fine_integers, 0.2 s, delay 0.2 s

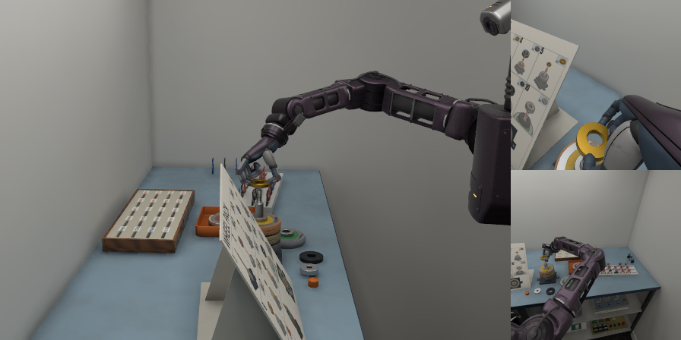R 574 -25 1085, -21 42 -88, 90 43 -1, 24, tips 13 15 90, 13 65 91, 5 38 53, -8 35 47, -18 35 43. Base. Camera 385 1322 1492, 14 -95 -26, -99 -15 2
57439,-2539,108453,-14457,-22876,-3508,2412,1299,1452,9048,1331,6452,9137,520,3796,5273,-814,3537,4742,-1822,3500,4280,0,0,0

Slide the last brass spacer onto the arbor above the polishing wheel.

57460,-2627,107573,-14484,-22875,-3535,886,1403,2302,8851,1432,5624,8856,520,3747,5330,-826,3462,4802,-1796,3502,4273,-3,13,-2
